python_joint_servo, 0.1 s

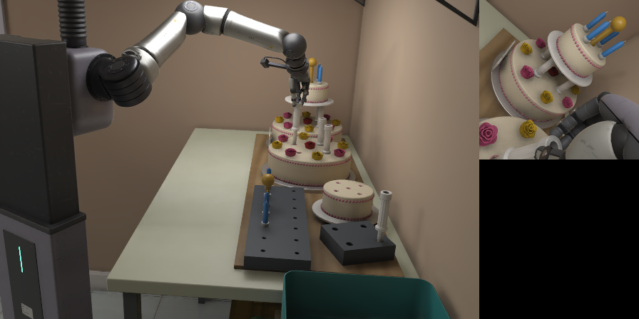R joints 123 -4 -64 84 92 -69 -89, 536 -393 231, 0 0 -100, 99 15 0, 13, tips 15 28 104, 13 54 105, -1 53 104, -8 36 47. Torso joints 773. Base. Camera -799 -1044 547, 80 51 -32, 54 -84 3
arm.servo_j([2.154, -0.071, -1.120, 1.474, 1.602, -1.198, -1.548])
arm.gripper.move(0.013)
arm.move_thumb(0.015, 0.028, 0.104)
arm.move_index(0.013, 0.054, 0.105)
arm.move_middle(-0.001, 0.053, 0.104)
arm.move_ring(-0.008, 0.036, 0.047)
torso.move(0.773)
base.move(0.000, 0.000, 0.000)

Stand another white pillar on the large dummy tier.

arm.servo_j([2.110, -0.062, -1.102, 1.484, 1.644, -1.179, -1.583])
arm.gripper.move(0.001)
arm.move_thumb(0.015, 0.063, 0.084)
arm.move_index(0.017, 0.032, 0.096)
arm.move_middle(0.004, 0.035, 0.095)
arm.move_ring(-0.008, 0.035, 0.047)
